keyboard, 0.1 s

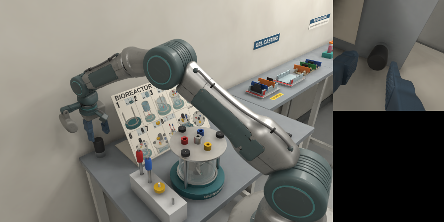R -321 587 841, -12 99 12, -72 0 -70, 52. Base. Camera 698, -2 49 87, 100 4 0

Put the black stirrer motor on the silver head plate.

-
